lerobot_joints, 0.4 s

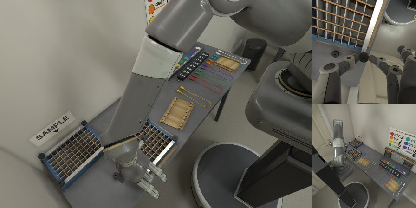R joints -44 53 16 94 -32 43 -130, 378 480 896, -2 -1 -100, -98 -17 2, 22, tips 0 -24 175, 30 95 176, 0 22 177, -30 94 176. Torso joints 883. Base. Camera 165 565 1556, 43 -47 -77, -79 -61 -7
{"j1.pos": -44.2, "j2.pos": 53.3, "j3.pos": 16.1, "j4.pos": 94.0, "j5.pos": -31.9, "j6.pos": 42.7, "j7.pos": -129.8, "grip.pos": 15, "thumb_x.pos": 0.0, "thumb_y.pos": -24.0, "thumb_z.pos": 175.3, "index_x.pos": 30.3, "index_y.pos": 94.7, "index_z.pos": 175.7, "middle_x.pos": 0.0, "middle_y.pos": 21.6, "middle_z.pos": 177.3, "ring_x.pos": -30.3, "ring_y.pos": 94.3, "ring_z.pos": 176.2, "t1.pos": 883.1, "forward.pos": 0.0, "left.pos": 0.0, "turn_left.pos": 0.0}

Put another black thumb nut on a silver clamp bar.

{"j1.pos": -44.2, "j2.pos": 54.4, "j3.pos": 16.1, "j4.pos": 93.7, "j5.pos": -32.3, "j6.pos": 42.0, "j7.pos": -130.2, "grip.pos": 5, "thumb_x.pos": 0.0, "thumb_y.pos": -14.0, "thumb_z.pos": 172.2, "index_x.pos": 30.3, "index_y.pos": 94.8, "index_z.pos": 175.7, "middle_x.pos": 0.0, "middle_y.pos": 5.0, "middle_z.pos": 171.6, "ring_x.pos": -30.3, "ring_y.pos": 94.4, "ring_z.pos": 176.1, "t1.pos": 883.3, "forward.pos": -0.1, "left.pos": 0.0, "turn_left.pos": 0.0}
